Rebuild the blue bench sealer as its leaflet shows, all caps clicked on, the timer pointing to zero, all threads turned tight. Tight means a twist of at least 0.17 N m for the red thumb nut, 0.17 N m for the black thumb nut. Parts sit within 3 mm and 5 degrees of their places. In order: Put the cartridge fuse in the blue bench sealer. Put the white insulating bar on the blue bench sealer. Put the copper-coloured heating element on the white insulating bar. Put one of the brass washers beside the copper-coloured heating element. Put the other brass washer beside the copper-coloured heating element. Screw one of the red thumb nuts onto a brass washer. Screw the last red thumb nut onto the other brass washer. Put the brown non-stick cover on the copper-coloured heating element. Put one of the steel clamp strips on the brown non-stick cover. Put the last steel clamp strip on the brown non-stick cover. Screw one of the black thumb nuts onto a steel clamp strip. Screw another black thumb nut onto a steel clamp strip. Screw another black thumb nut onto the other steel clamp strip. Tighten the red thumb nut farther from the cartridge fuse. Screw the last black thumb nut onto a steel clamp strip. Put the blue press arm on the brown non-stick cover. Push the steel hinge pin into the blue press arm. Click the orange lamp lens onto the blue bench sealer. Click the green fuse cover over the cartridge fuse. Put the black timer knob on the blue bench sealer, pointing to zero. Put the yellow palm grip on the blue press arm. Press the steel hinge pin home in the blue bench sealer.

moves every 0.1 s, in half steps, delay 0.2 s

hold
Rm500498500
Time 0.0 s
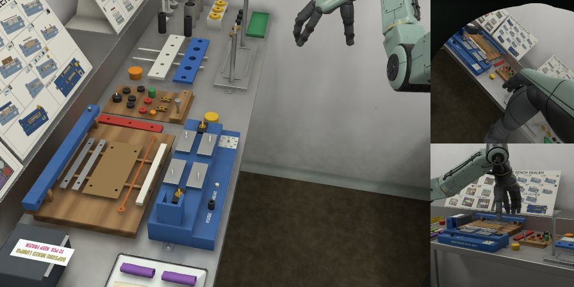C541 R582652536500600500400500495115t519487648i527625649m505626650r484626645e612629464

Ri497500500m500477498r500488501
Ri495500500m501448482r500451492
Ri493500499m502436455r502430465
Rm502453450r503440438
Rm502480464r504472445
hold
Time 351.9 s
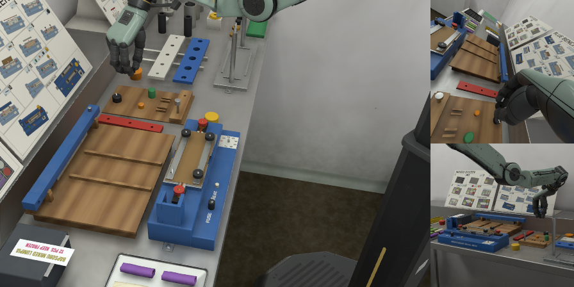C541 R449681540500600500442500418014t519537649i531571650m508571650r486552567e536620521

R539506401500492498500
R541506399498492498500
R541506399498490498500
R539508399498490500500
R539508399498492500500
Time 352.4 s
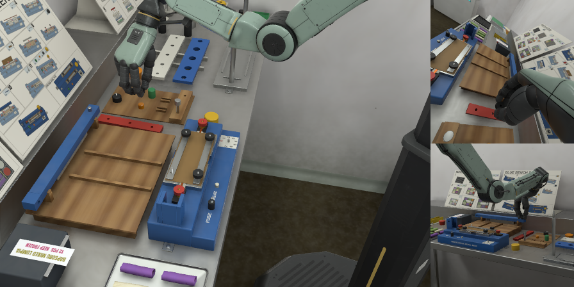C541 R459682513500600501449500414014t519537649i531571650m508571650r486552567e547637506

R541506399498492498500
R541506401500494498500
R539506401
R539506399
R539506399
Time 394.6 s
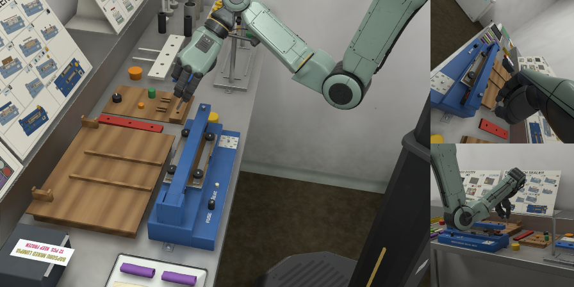C541 R490675500461592508461492408007t520543648i531570650m508568649r486551568e587657489

R525496423513482525500
R525498423515482526500
R525500423517484526500
R525500423517484524500
R525502423517484524500
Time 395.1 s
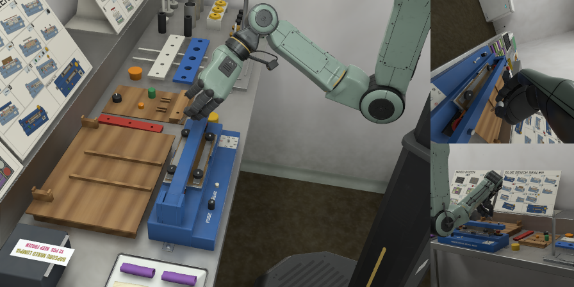C541 R495673481440579513477498403007t520543648i531570650m508568649r486551568e607659479

R524506425517486524500
R522508429517486524500
R520508431517488524500
R521510435517490522500
R519510437516490520500
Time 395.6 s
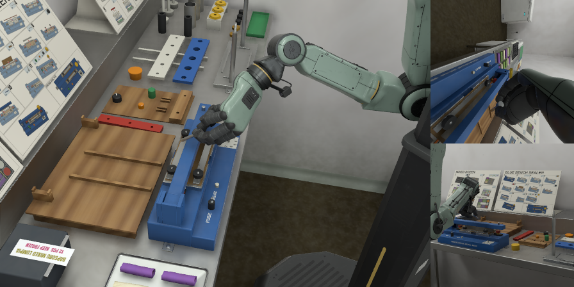C541 R501673458421559516489513401007t520543648i531570650m508568649r486551568e627656479

R517512440516490518500
R517514442516492518500
R518514444516492518500
R518516444516494518500
R516516444516494516500
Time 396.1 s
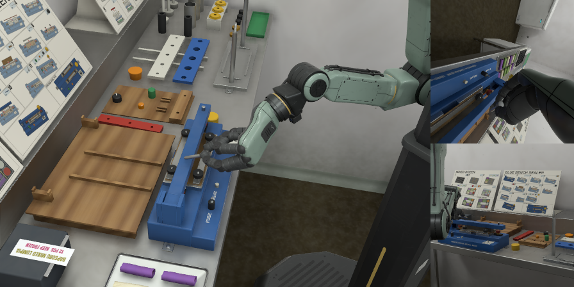C541 R506675442410540519493529404007t520543648i531570650m508568649r486551568e635654491

R516518446516494516500
R514522446516494516500
R514524446518494516500
R514528448518496518500
R514534450518498518500
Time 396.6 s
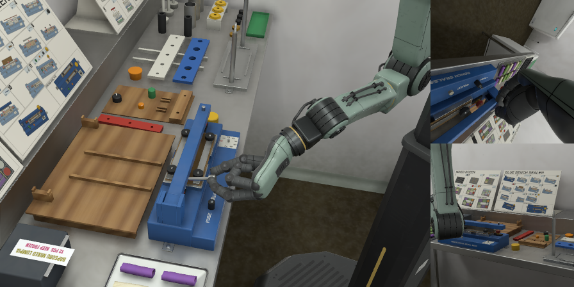C541 R509679428405524519492541409007t520543648i531570650m508568649r486551568e627654501

R515540456518498518500t501515495i498489496r500501500
R511542469518498516500
R506540481514498513500
R501522492507498507500
hold
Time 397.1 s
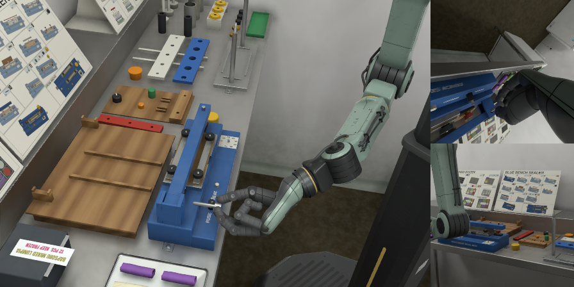C541 R512689415402502520485556419007t520543648i531570650m508568649r486552567e616656500

R500500502
hold
R498500500
R492494499
R484490498500498502500
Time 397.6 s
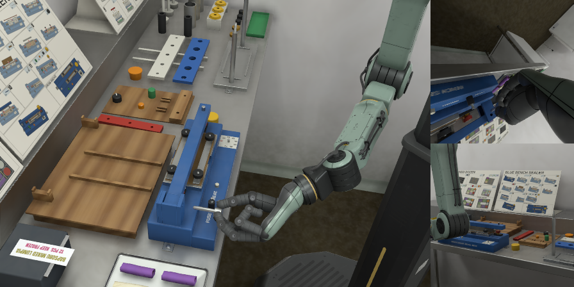C541 R512691415402500519484557419007t520543648i531570650m508568649r486552567e615656499

R481488496
R481490496500500502500
R486494500
R490498501
R492500501
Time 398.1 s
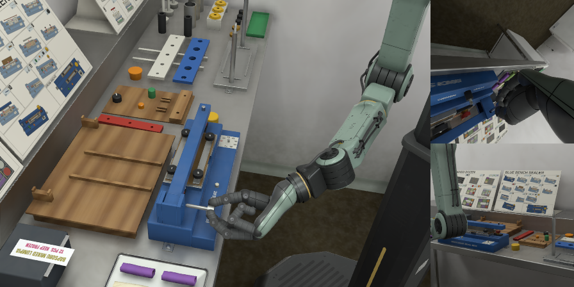C541 R508689414402499519484557420007t520543648i531570650m508568649r486552567e615657497

R492500501
hold
hold
R500500500
R496500502
R490500503
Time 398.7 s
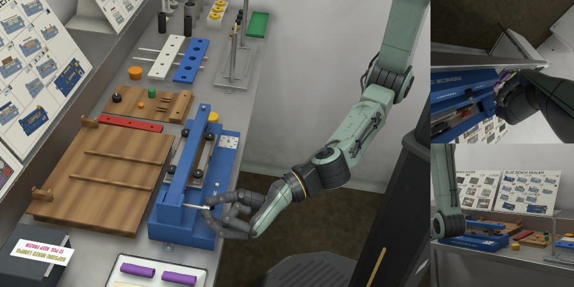C541 R506688414402498519484557420007t520543648i531570650m508568649r486552567e615657495

R488500501
R488500501
R488498503
R490498503
R494500501
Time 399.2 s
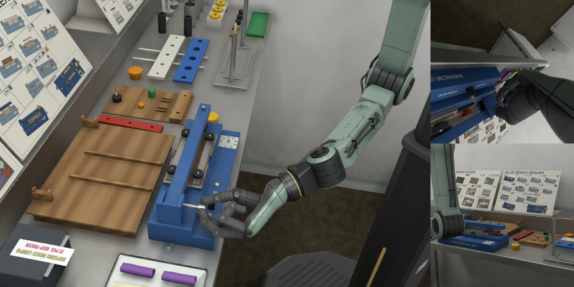C541 R503689415402498519484557420007t520543648i531570650m508568649r486552567e615657494

hold
hold
hold
R492498503
R484498504
R480500504
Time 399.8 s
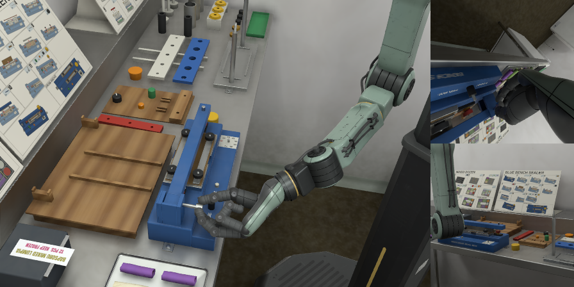C541 R502689415402498519484557420007t520543648i531570650m508568649r486552567e615657494

R480500504
R482500504
R484500504
R484500504
R486502504
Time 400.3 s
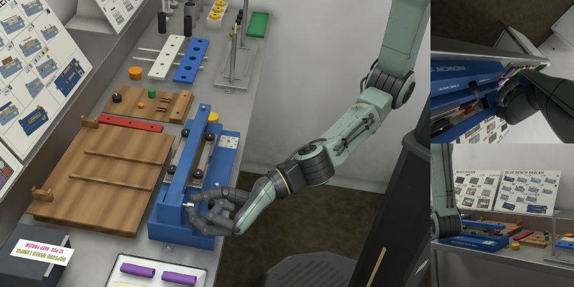C541 R498688416402498519484557419007t520543648i531570650m508568649r486552567e614658491

hold
hold
Rt501508498i499494498m500496498
Rt500499500i500499500m500499500
Ri500501500m500501500
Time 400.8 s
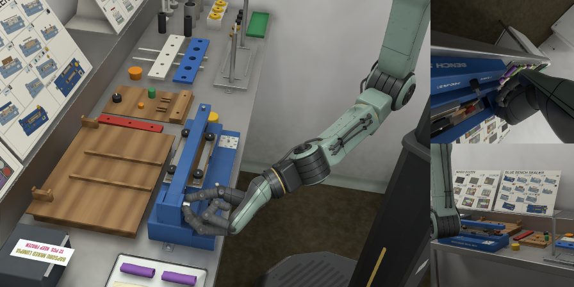C541 R496688416402498518484557419007t519542648i531569650m508568649r486552567e614658490

hold
Rt501500500i500502500m500501500
Ri500503500m500502500
Rt501495500i500507501m500506500r500500501
Rt500490500i500513501m500512500r500498505
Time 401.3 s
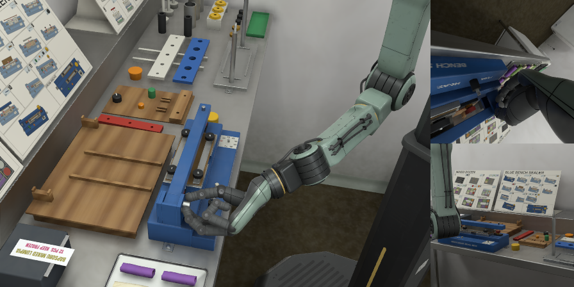C541 R496688416402499518484557419010t519540648i531570649m508570649r486552567e614658490

Rt500488500i500514501m500513500r500499506
Rt500495500i500514501m500507500r500499506
Rt500500501i500511501m500501500r500499506
Rt500502500i501509501m500498500r500498505
R500498498r500498504
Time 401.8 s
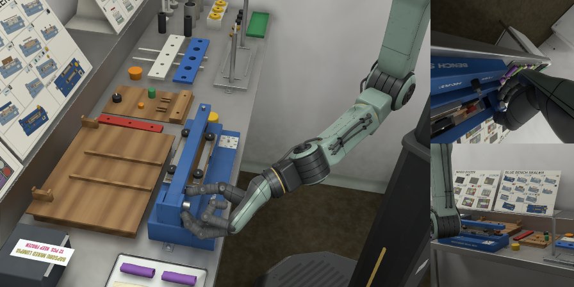C541 R496689417402499519484557420033t519529648i530580649m508583649r486551573e614658490

R512500497500500502500t500501500i501505502
R522500496
R528500495i500494500r500500501
R522500498i500493499
R510500499i500494499
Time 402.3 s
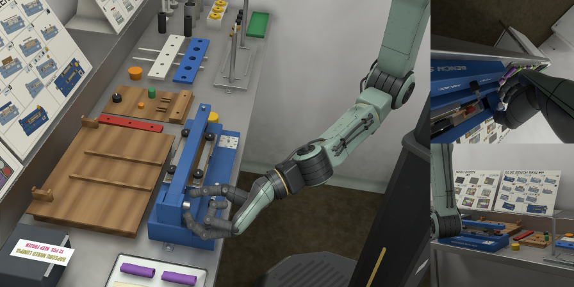C541 R498689416402498519484557420034t519532649i531588651m508581649r486548579e615658491

hold
hold
hold
R502482504
R507462507
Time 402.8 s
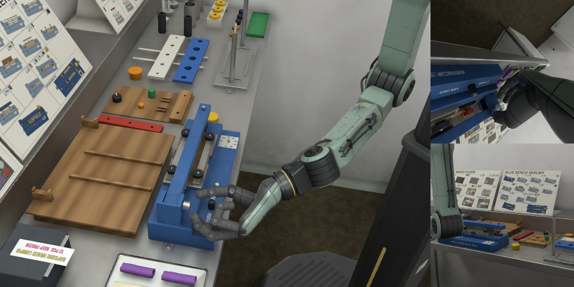C541 R501689415402498519484557420030t519532649i531581650m508581649r486548580e615657493

R507446509
R507440511
R507446511
R503458512498500498500
R495476525491500495500
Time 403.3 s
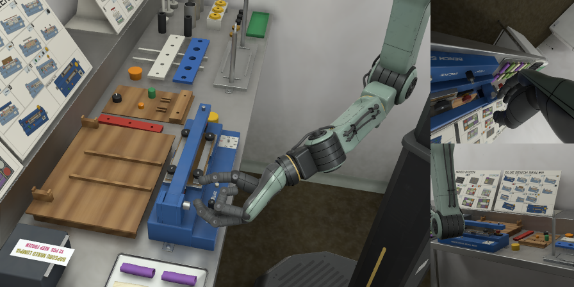C541 R502678417402498518484557420030t519532649i531581650m508581649r486548580e617657495

R486492540483502490500
R483500546478502486500
R481500548478502484500
R481502548478502484500
R481504546476504485500
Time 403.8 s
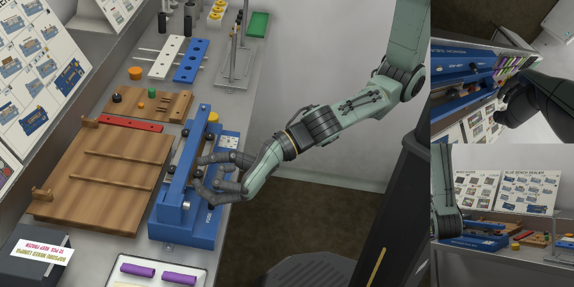C541 R501672424402506518487550415030t519532649i531581650m508581649r486548580e623656497

R481504546476506485500
R482506550476506485500
R482508552476506483500
R480508555474508483500
R477508559474510481500
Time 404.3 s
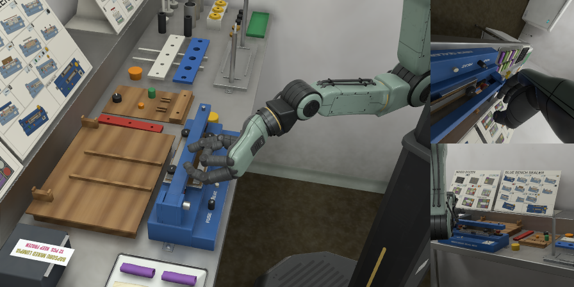C541 R496674439405526518490530405030t519532649i531581650m508581649r486548580e630655491

R475510561473510479500
R475510561473512479500
R475510561473514479500
R475510561473516479500
R475512561475516479500
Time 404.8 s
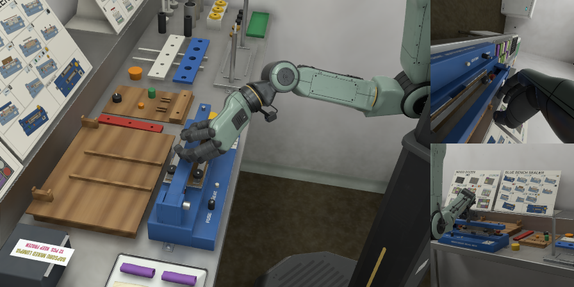C541 R491677454412545516487509401030t519532649i531581650m508581649r486548580e627656481

R477514561477516478500
R475514561477518478500
R473514561477520478500
R475514559479520478500
R475514561479520478500
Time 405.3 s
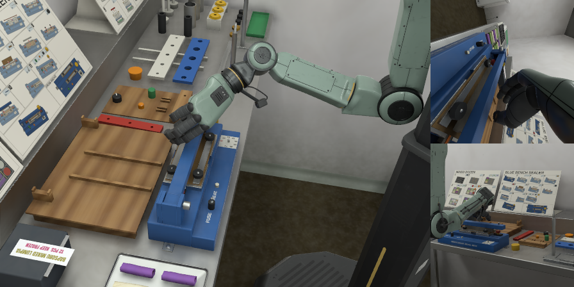C541 R485681471425565513473488405030t519532649i531581650m508581649r486548580e614658477

R475514561481522478500
R475514561481522478500
R475514561483522478500
R475514561483524478500
R475516559485524478500
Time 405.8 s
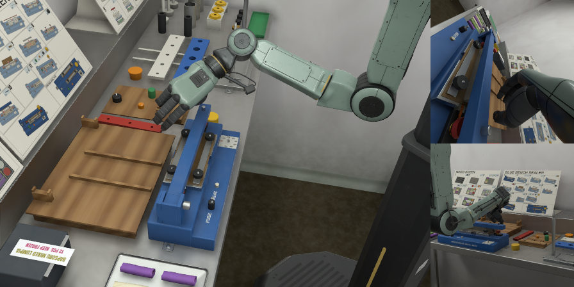C541 R478687489445583509449476417030t519532649i531581650m508581649r486548580e601659481

R475516559487524477500
R475516559487524477500
R475516561487526477500
R475516561489526477500
R475518559491526477500
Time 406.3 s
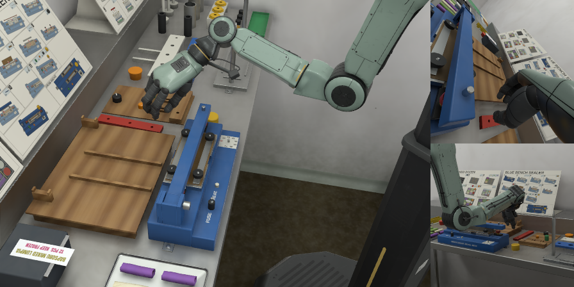C541 R473691504464593506429477433030t519532649i531581650m508581649r486548580e587657488

R475518559491526477500
R475518559493526477500
R476518555495524476500
R479518549496520480500
R486512534499514488500
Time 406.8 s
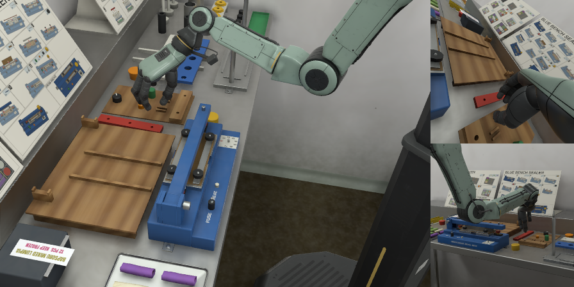C541 R467697521487599502411489455030t519532649i531581650m508581649r486548580e572652498

R494504515502508496500
R498498502502502500500
hold
hold
R489502509500486500500t500501500m500501500
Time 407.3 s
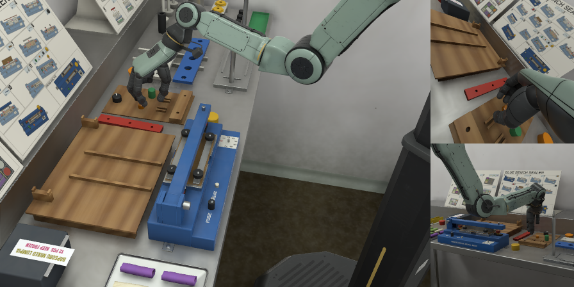C541 R464700530500600500405500468030t519532649i531581650m508581649r486548580e565648502

R480500516500472500500t500505499i499498500m500499500r500500499
R474500521500466500500t500501500i500499500r501500500
R474500521500466500500t500502500m500499500r501500500
R474498521500466500500t500498500m500499500r500500501
R476498519500466500500
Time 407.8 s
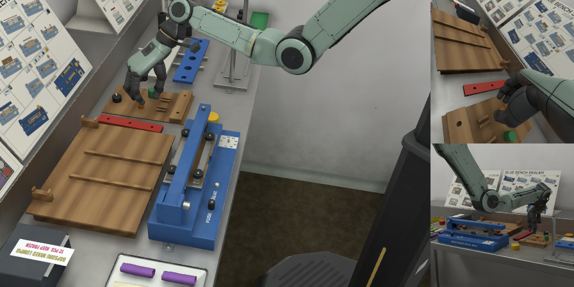C541 R460700533500600500412500452026t519535648i530580650m508580649r487548579e558643508

R478498519500468500500
R480498518500472500500
R485498514500480500500
hold
hold
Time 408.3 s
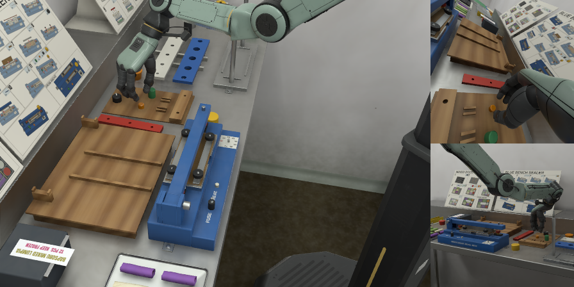C541 R453700538500600500432500427028t519533648i531580650m508580649r487548580e542627519

hold
R502502498
R506516495
R509530493
R509534493
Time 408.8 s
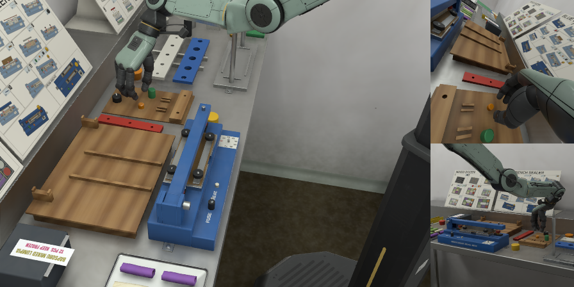C541 R453700539500600500434500425028t519533648i531580650m508580649r487548580e540625521

R507530495
R504524498
R502518500
R500510500
hold
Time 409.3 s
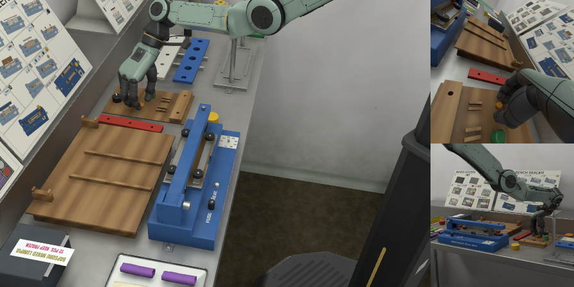C541 R455708537500600500434500425028t519533648i531580650m508580649r487548580e540625520

hold
Rt500501500i500499500
Rt500504500i500496500m500496500
hold
Rt500505500i500495500m500496500
Rt500505500i500495500m500496500
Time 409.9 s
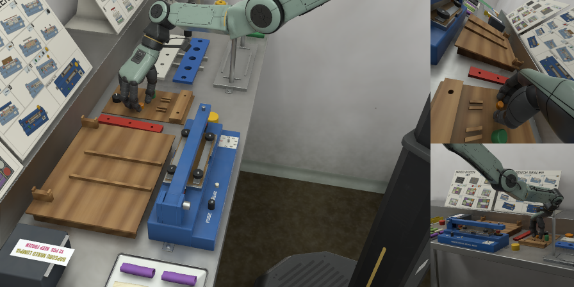C541 R455710538500600500434500425027t519533648i531579650m508579649r487548580e540625520

Rt500505500i500495500m500496500
Rt500506500i500495500m500496501
Rt500507499i500495500m500496500
Rt500508499i500495500m500495500
Rt500507499i500495500m500495500
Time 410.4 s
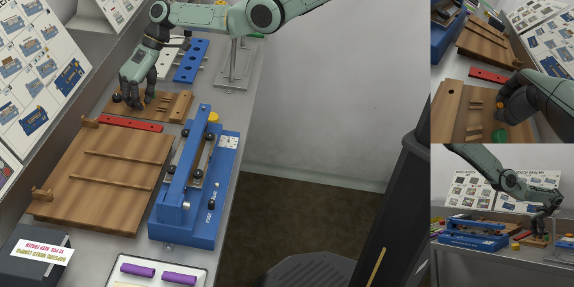C541 R455709538500600500434501425017t519536649i531572650m508573649r487548580e540625520

Rt500502499m501500500
Rt501507498i499498499m500499499r500500499
Rt501512496i498496498m500497497r500500496
Rt502516495i498495497m499494497
R500500500r500500496
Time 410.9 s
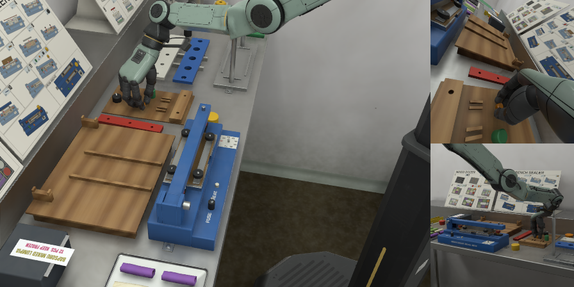C541 R455709538500600500434500425010t519538649i531566650m509569650r487548580e540625520

R500492500i499494498r500500497
R500482500t501512497r500500497
R500474500r500500497
R500466500r500501497
R505454493
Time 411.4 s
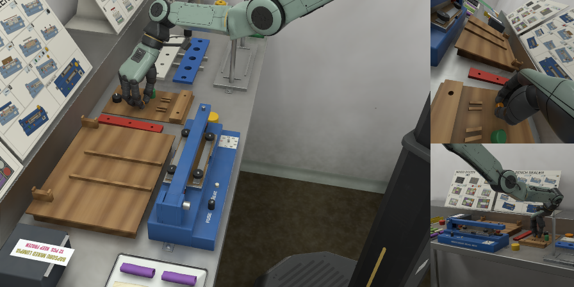C541 R455708537500600500434500425008t520541648i531567650m508569649r487548574e541626520

R510440485r500501497
R517436474
R522438463r500501497
R527444455
R534448444
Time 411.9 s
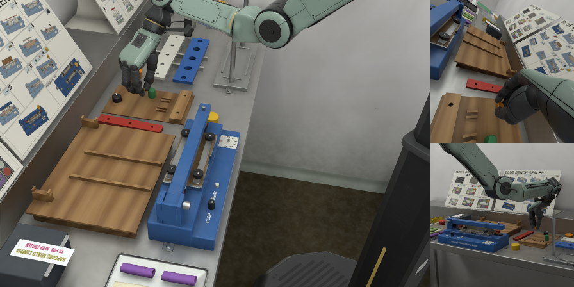C541 R456696535500600501434500425008t520541649i531567650m508569649r487550570e547633515

R541452435r500502499
R546456424
R551462418498498498500
R555472413498494498500
R556478411498488498500
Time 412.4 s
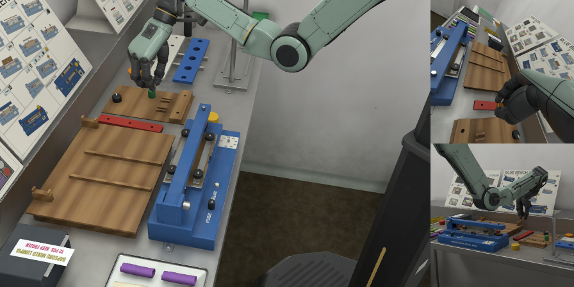C541 R467679518499600501434500425008t520541649i531567650m508569649r487552567e557644505

R556484409498480498500
R556490409498472498500
R556496409498468498500
R556502409498468498500
R556508411500468498500
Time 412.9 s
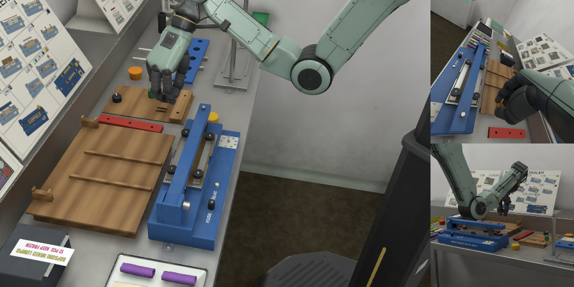C541 R480674496499600501443500418008t520541649i531567650m508569649r487552567e568651494

R556514411500468498500
R554522411498470498500
R554528411498470498500
R553538415498468498500t500512497
R549548422498468498500
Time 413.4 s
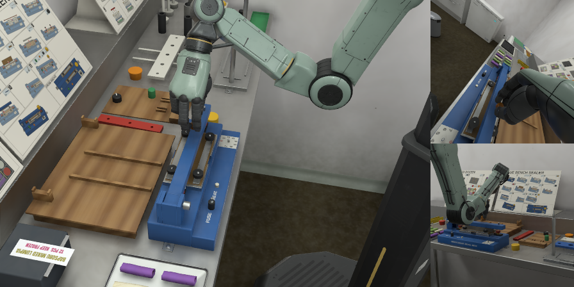C541 R497676469499600501472501404008t520541649i531567650m508569649r487552567e577655485

R541560435498470498500
R531566450498474498500
R519560470498480500500
R509548487498486500500
R502526496498492500500
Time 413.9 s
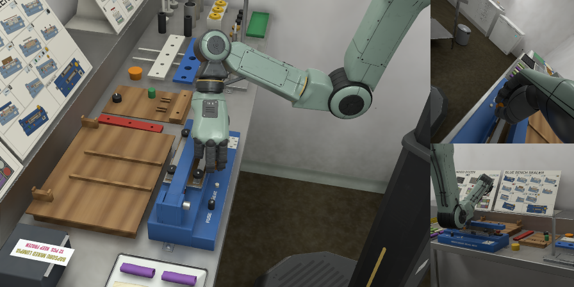C541 R508688451500600501498501400008t519541649i531567650m508569649r487552567e586657480

hold
R500500500
hold
hold
R502506498
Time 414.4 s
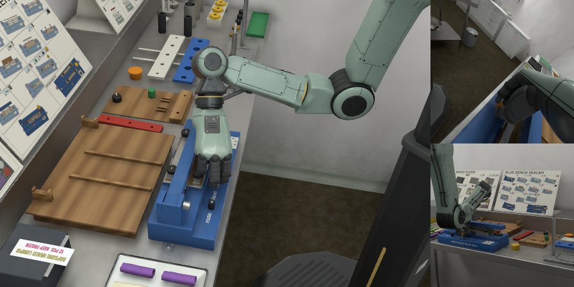C541 R510697448500600500507500400008t519541649i531567650m508569649r487552567e587657479

R501514494
R502514496
R502510498
R500506500
hold
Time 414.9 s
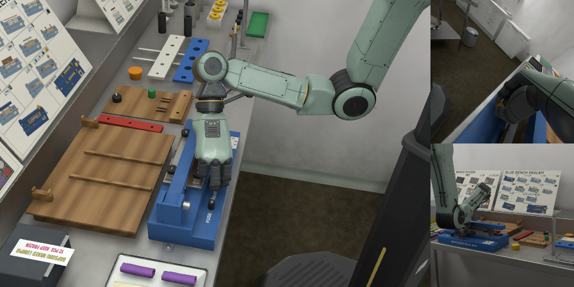C541 R510699447500600500507500400008t519541649i531567650m508569649r487552567e587657479

hold
hold
R500502500
R500504500
R500504500
hold
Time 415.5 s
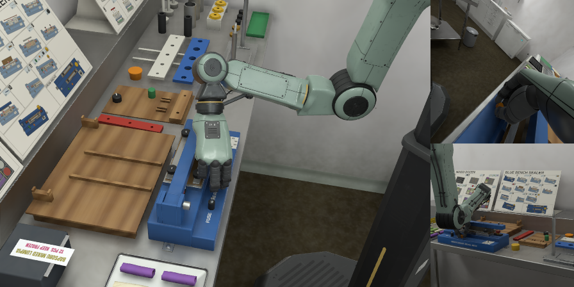C541 R510700447500600500507500400008t519541649i531567650m508569649r487552567e587658479

hold
Rt500506498i499497499m500497499
Rt501500500i500500501m500499500
Rt500499500i500501500m500501500
hold
Rt500499500i500501499m500502500
Ri500502500
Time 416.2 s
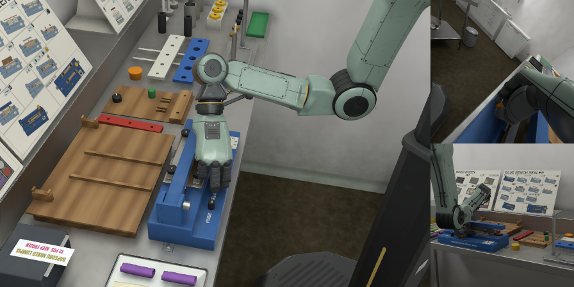C541 R510700447500600500507500400010t519539649i531568651m508569650r487552567e588658479

Rt500495500i500506500m500506500r500500501
Rt500493500i500509500m500507500r500498505
Rt500493499i500507500m500505500r500499506
Ri500503500r500499506
Rt500499500r500499506
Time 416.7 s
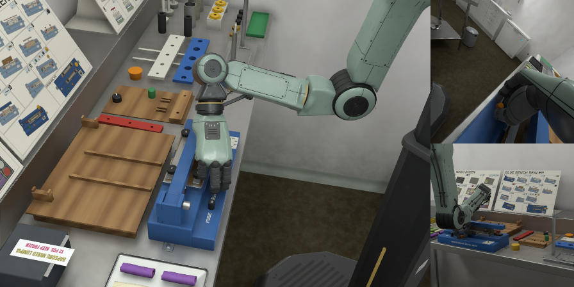C541 R510700447500600500507500400020t519536649i531574650m508575650r487552569e588658479

Rt500503500r500498505
R500494500r500498505
R502482500t500501500
R500476498t500504499i499498499m500498499r500500501
R499476492t500501500i499500500m501500500
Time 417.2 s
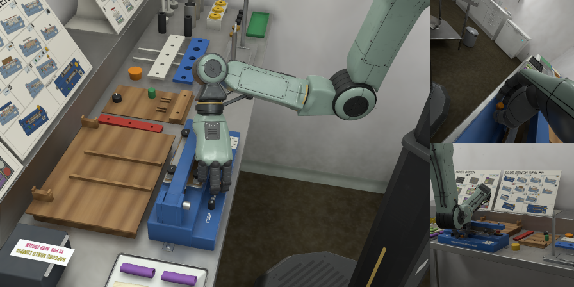C541 R510700447500600500507500400024t519534648i531577650m508577650r487549578e588658479

R498484482t500502500i500499500m500499500
R497494472t501504500i500498500m500498500r500500498
R497504474t500499500i500501500m500501500r500500501
R498510486i500501500
R502514496
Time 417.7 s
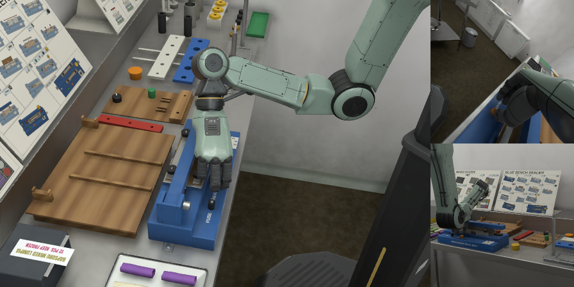C541 R510695443500600500507500400020t520537648i531576650m508576649r487549579e586657478

R502514500
R500516500t500500501
R500522498m500501501
R500522498
Rm500502501
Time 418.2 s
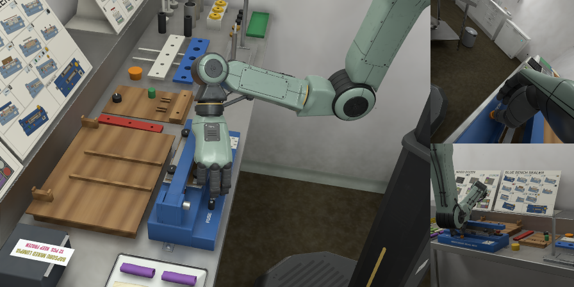C541 R510697442500600500507500400022t520535648i531577650m508576649r487549580e586657478

hold
hold
R502512498t499495501i500504500m499506501
R502500498t499494501m499507501
R500486498t500493501m499508501
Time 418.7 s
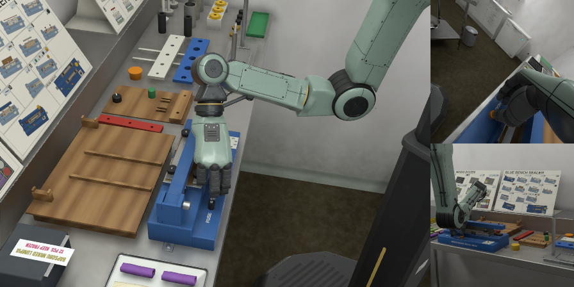C541 R510697442499600501507501400021t520536648i531577650m508576650r487549580e586657478

R500474498t500494500
R500470500t500499500m500506501
R500472502t500502500m501499500
R493472513500506500500m501497499
R487470530500512500500
